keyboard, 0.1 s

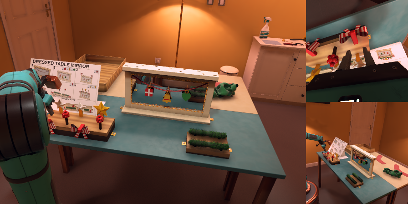R -480 614 925, 3 92 38, -98 -5 20, 36. Base. Camera 739, 3 50 87, 100 -5 0

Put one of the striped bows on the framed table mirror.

> f3 w1
